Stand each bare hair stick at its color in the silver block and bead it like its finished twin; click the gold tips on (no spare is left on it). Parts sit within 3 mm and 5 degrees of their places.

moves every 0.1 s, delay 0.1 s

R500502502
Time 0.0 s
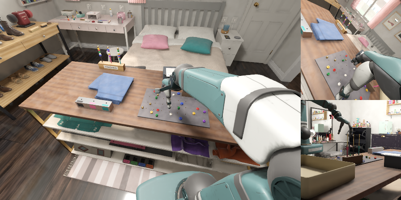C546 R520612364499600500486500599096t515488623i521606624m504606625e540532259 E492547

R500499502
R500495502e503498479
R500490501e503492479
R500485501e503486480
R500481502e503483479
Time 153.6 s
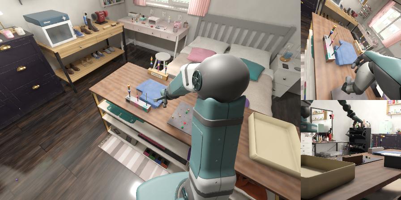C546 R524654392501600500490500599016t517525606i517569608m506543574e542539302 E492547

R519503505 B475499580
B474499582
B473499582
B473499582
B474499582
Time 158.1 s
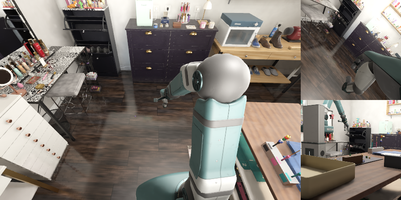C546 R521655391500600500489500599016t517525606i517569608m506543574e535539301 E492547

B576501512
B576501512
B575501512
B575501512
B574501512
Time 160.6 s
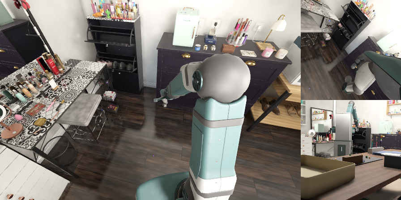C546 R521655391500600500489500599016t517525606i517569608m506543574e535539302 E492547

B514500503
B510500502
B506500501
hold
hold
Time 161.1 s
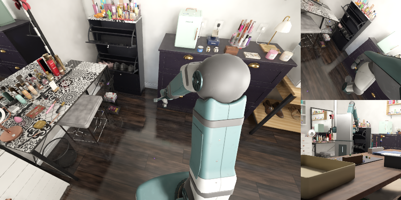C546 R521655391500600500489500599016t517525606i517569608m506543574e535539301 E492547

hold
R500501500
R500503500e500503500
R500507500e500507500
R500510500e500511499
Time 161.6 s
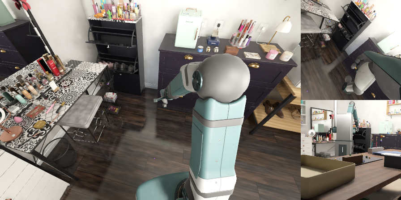C546 R521655391500600500489500599016t517525606i517569608m506543574e535539301 E492547

R500513500e500513499
R500515500e500516499
R500519500e500519500
R500522500e500521501
R500525500e500522503
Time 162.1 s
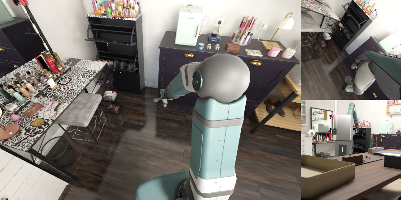C546 R521655391500600500489500599016t517525606i517569608m506543574e535540302 E492547

R500524500e500522503
R500522500e500521501
R500520500e500521500
R501521500e500521500
R501521500e500521500
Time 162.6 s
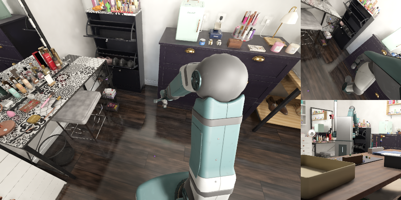C546 R521656391500600500489500599016t517525606i517569608m506543574e535540303 E492547

R500522500e500521500
R500522500e500521500
R500520500e500521499
R500520500e500521499
R500521500e500521500
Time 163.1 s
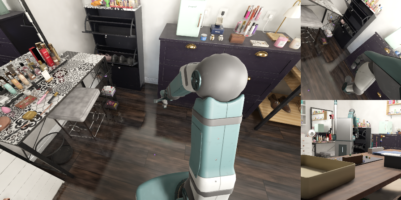C546 R521656391500600500489500599016t517525606i517569608m506543574e535541302 E492547

R500521500e500521500
R500522500e500521500
R500521500e500521500
R500520500e500520499
R500519500e500520499
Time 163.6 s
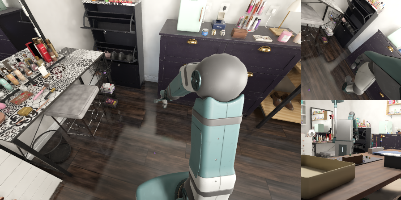C546 R521656391500600500489500599016t517525606i517569608m506543574e535541303 E492547

R500520500e500520499
R500521500e500521500
R500521500e500521500
R500521500e500521500
R500521500e500521500
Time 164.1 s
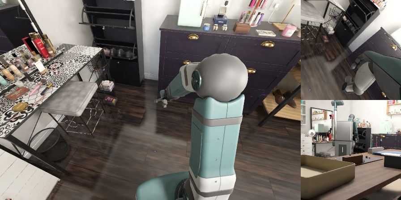C546 R521656391500600500489500599016t517525606i517569608m506543574e535541303 E492547

R500521500e500521500
R501521500e500521500
R501520500e500521499
R500521500e500521499
R500521500e500521500
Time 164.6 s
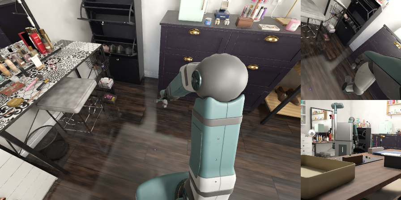C546 R521656391500600500489500599016t517525606i517569608m506543574e535541302 E492547

R500521500e500521500
R500521500e500521500
R500522500e500521500
R500521500e500521500
R500520500e500520499
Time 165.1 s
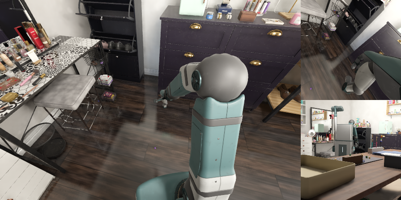C546 R521656391500600500489500599016t517525606i517569608m506543574e535541303 E492547

R500521500e500521500
R500522500e500521500
R500522500e500521500
R500520499e500521499
R500519500e500520498
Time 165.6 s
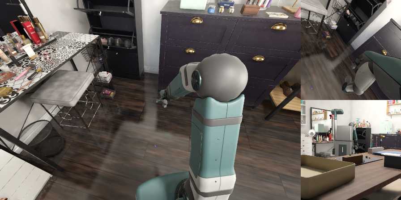C546 R521656391500600500489500599016t517525606i517569608m506543574e535541302 E492547

R500517500e500520498
R500515500e500518496
R500511500e500514497
R500507500e500508499
R500505500e500504501
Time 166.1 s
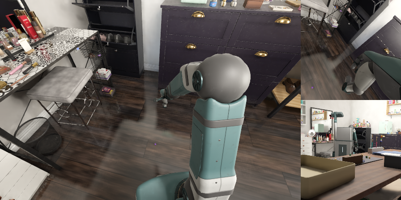C546 R521654391500600500489500599016t517525606i517569608m506543574e535539301 E492547

hold
hold
hold
hold
R500505500e500505500
R500512500e500512500
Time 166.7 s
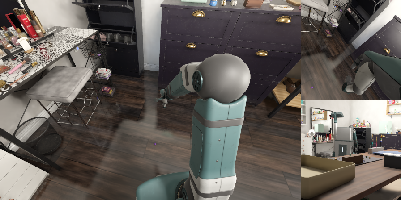C546 R521655391500600500489500599016t517525606i517569608m506543574e535539302 E492547

R500518500e500518500
R501523500e500521502
R501526500e500522504
R500524500e500521502
R500520500e500521500
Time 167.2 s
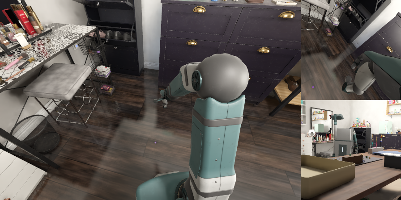C546 R521656391500600500489500599016t517525606i517569608m506543574e535539302 E492547

R500520500e500521499
R500522500e500522501
R500522500e500521501
R500521500e500521500
R500520500e500521499
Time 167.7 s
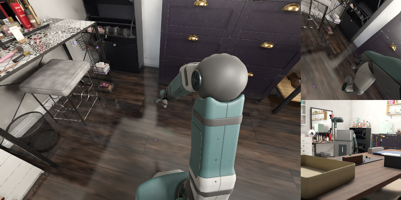C546 R521657391500600500489500599016t517525606i517569608m506543574e535539303 E492547

R500520500e500521499
R500521500e500521500
R500521500e500521500
R500519500e500520499
R500515500e500519496
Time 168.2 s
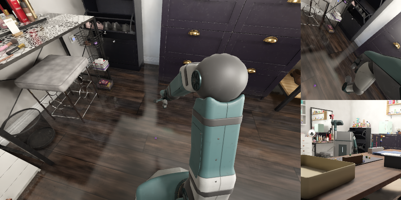C546 R521656391500600500489500599016t517525606i517569608m506543574e535539303 E492547

R500509500e500512496
hold
hold
hold
hold
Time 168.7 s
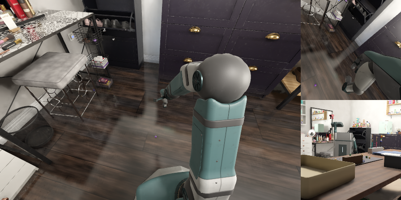C546 R521655391500600500489500599016t517525606i517569608m506543574e535539301 E492547

R500500500
R500506500
R500519501
R499534502
R499545503
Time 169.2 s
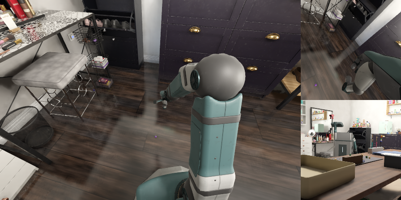C546 R521660391500600500489500599016t517525606i517569608m506543574e534540304 E492547

R499551504
R499554504
R498554504
R498554503
R499553503
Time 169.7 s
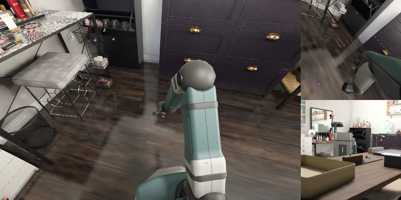C546 R520691393500600500489500599016t517525606i517569608m506543574e531559327 E492547

R499553503
R498553504501499500500
R498553504
R499554503
R499553503500500500500
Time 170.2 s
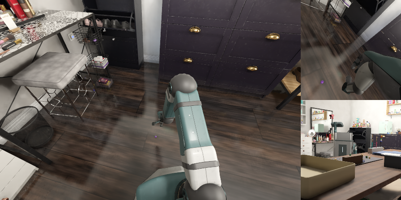C546 R519720395500600500488500599016t517525606i517569608m506543574e529583343 E492547

R499553504
R499553504
R499552503
R498550503
R499543503
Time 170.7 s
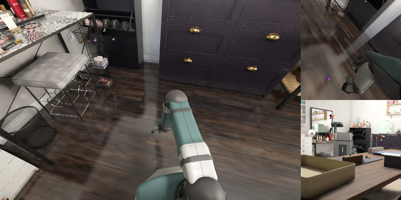C546 R518749397500600499488501599016t517525606i517569608m506543574e528610349 E492547

R499532502
R499520501
R500512501
R500506501
hold
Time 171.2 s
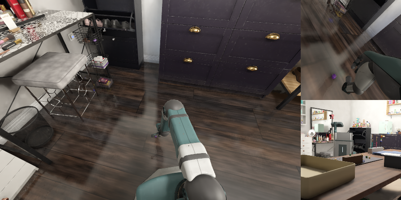C546 R518759398500600500488500599016t517525606i517569608m506543574e528621349 E492547

hold
R500500500
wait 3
R500499499
hold
R500499499
hold
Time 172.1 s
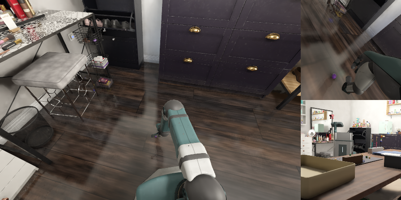C546 R518759397500600500488500599016t517525606i517569608m506543574e528621349 E492547

hold
R499504498500496498500t499496500i499504500
R498508497501493495500
R497511495502490494500
R497513494502488493500i500501500
R496515493502487492500t500499500
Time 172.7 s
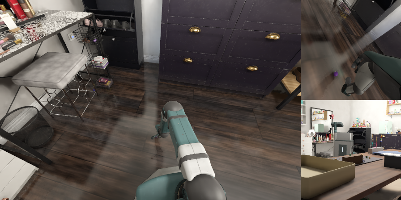C546 R518763396507600502476500597022t516521606i516573608m506543574e527625348 E492547

R496515493503487492500
R497515494503488492500
R497513495503489493500
R497510495502492495500
R497507496502494497500
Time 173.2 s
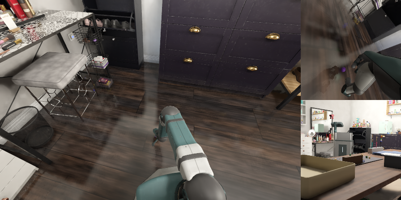C546 R516770393520597510456500590023t516520606i517573608m506543574e525632347 E492547

R498505497502496498500
R499503499501498499500
R500501500
hold
hold
R501505498
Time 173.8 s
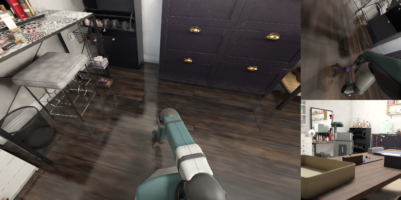C546 R516772392523597513451500587023t516520606i517573608m506543574e524634346 E492547

R501509498
R500510498
R500507500
R502504499
R504501498
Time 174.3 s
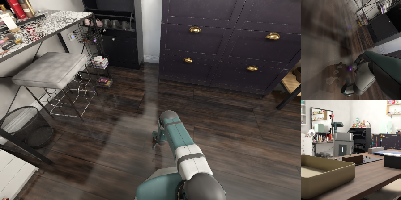C546 R516776392522597513451500587022t516520606i517573607m506543574e524638346 E492547

R505501497500501500500
R505501497
R505501497500501500500
R506500497
R506500497499501500500i499501501
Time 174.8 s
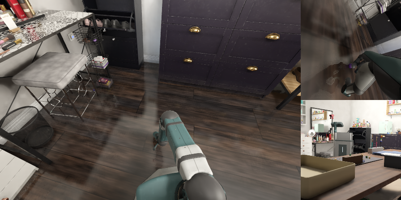C546 R518776390523597513453499588022t516520606i517573607m506543574e526637346 E492547

R505499498i500501500
R503494499500501500500
R502490500500502501500
R501491501499504503500i500499500
R501494502498505504500
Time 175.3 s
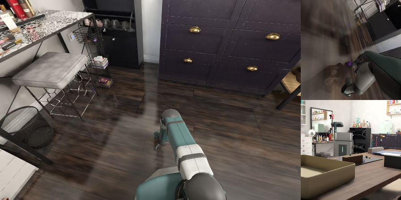C546 R520774389522597511455500590023t516520606i517574608m506543574e527634347 E492547

R500497502498506504500
R500498502498506504500
R500498503498506504500
R500498503498507505500
R500499503498507505500
